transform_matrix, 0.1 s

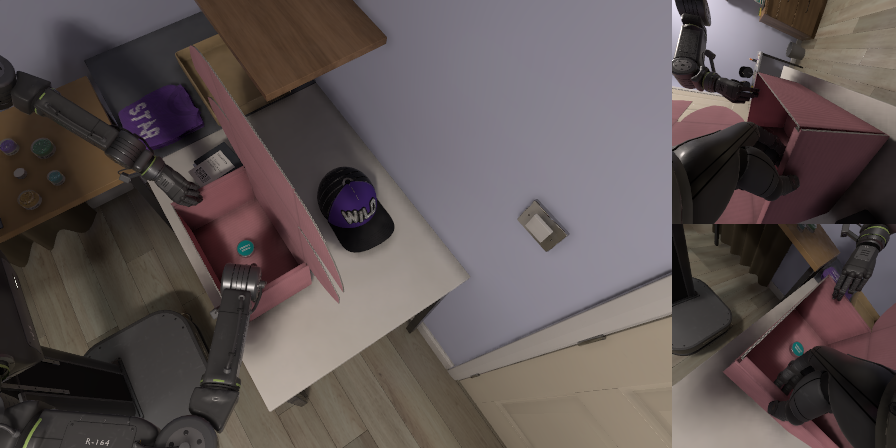R 506 -150 161, 10 -34 -94, -2 94 -34, 13, tips 13 25 105, 20 51 106, 5 51 106, -8 34 56, -17 33 50. L 498 171 155, 53 1 -85, -2 100 0, 11, tips 13 -27 105, 20 -51 105, 5 -51 106, -9 -34 56, -18 -33 50. Base. Camera 532 -481 1169, 22 35 -91, 85 -52 0
right matrix: -0.995 -0.018 0.095 0.506 -0.049 0.940 -0.339 -0.150 -0.084 -0.342 -0.936 0.161; gripper: 0.013; thumb: 0.013 0.025 0.105; index: 0.020 0.051 0.106; middle: 0.005 0.051 0.106; ring: -0.008 0.034 0.056; little: -0.017 0.033 0.050
left matrix: -0.847 -0.020 0.531 0.498 -0.018 1.000 0.009 0.171 -0.531 -0.002 -0.847 0.155; gripper: 0.011; thumb: 0.013 -0.027 0.105; index: 0.020 -0.051 0.105; middle: 0.005 -0.051 0.106; ring: -0.009 -0.034 0.056; little: -0.018 -0.033 0.050
base: 0.000 0.000 0.000

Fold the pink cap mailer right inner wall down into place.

right matrix: -0.995 -0.017 0.095 0.506 -0.049 0.940 -0.339 -0.153 -0.084 -0.342 -0.936 0.162; gripper: 0.000; thumb: 0.014 0.038 0.101; index: 0.019 0.042 0.103; middle: 0.005 0.042 0.103; ring: -0.008 0.034 0.055; little: -0.018 0.033 0.050
left matrix: -0.847 -0.020 0.531 0.497 -0.018 1.000 0.010 0.169 -0.531 -0.001 -0.847 0.155; gripper: 0.000; thumb: 0.014 -0.044 0.098; index: 0.018 -0.039 0.101; middle: 0.004 -0.042 0.101; ring: -0.009 -0.034 0.054; little: -0.017 -0.033 0.049
